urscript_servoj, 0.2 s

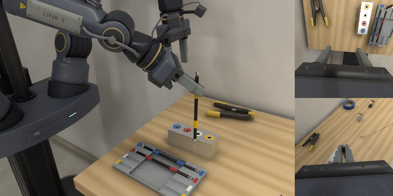R joints -27 47 0 76 -11 18 -11, 646 108 230, 59 49 -65, 65 -76 0, 7. L joints 0 19 2 91 -23 65 11, 493 260 220, 12 0 -99, 1 -100 0, 70. Torso joints 511. Camera 890 -366 487, -57 68 -46, 78 62 -6
servoj([-0.4719, 0.8247, 0.0054, 1.3292, -0.1926, 0.3074, -0.1862]) # right
rq_move(239) # right
servoj([-0.0058, 0.3366, 0.0397, 1.5942, -0.4068, 1.1299, 0.1919]) # left
rq_move(93) # left
set_torso([0.511])

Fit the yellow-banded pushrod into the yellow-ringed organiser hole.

servoj([-0.5260, 0.8710, -0.0261, 1.2728, -0.1927, 0.3187, -0.1459]) # right
rq_move(254) # right
servoj([0.0234, 0.2379, 0.0371, 1.6036, -0.3808, 1.2143, 0.1161]) # left
